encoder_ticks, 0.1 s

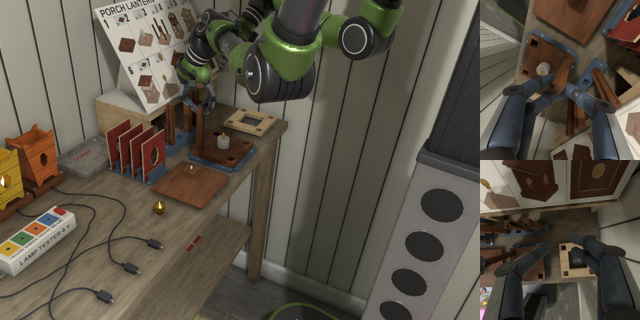R joints 16 8 93 47 -97 64, 584 -259 229, 42 6 -91, 14 -99 0, 32, tips 0 -25 145, 12 24 147, -12 24 147. L joints -35 16 77 -28 -74 -109, 527 -58 163, -5 -17 -98, 86 50 -13, 0, tips 0 11 144, 12 -15 147, -12 1 143. Torso joints 843. Base. Camera -115 742 668, 44 -71 -55, -83 -56 6
2232,2144,3110,2578,950,2778,32,0,-25,145,12,24,147,-12,24,147,1652,2225,2928,1734,1205,810,0,0,11,144,12,-15,147,-12,1,143,843,0,0,2048

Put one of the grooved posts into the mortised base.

2233,2143,3112,2578,949,2778,32,0,-25,145,12,24,147,-12,24,147,1650,2278,2851,1732,1187,802,0,0,-4,137,12,10,135,-12,3,142,843,0,0,2048
